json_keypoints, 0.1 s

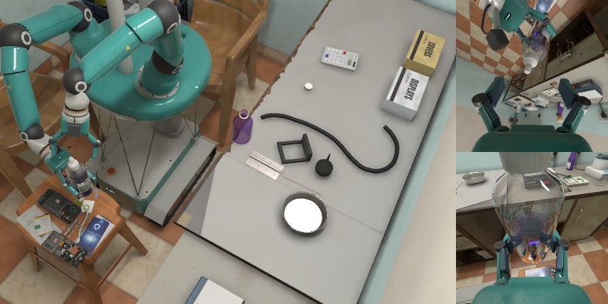R 553 200 108, 16 93 -34, 98 -17 0, 57. L 545 201 270, 43 7 -90, -55 81 -20, 96. Camera 995 888 1403, -51 -23 -83, -49 87 5
{"right": {"points": [532.9, 88.6, 149.0, 514.4, 206.4, 108.1, 590.7, 193.1, 108.4]}, "left": {"points": [493.2, 192.9, 378.2, 513.3, 248.4, 258.7, 576.8, 154.2, 281.9]}}

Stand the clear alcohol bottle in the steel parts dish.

{"right": {"points": [532.8, 88.5, 149.5, 519.1, 205.5, 108.6, 585.9, 193.7, 108.8]}, "left": {"points": [477.0, 199.9, 370.4, 504.6, 241.8, 246.9, 580.3, 166.9, 292.9]}}
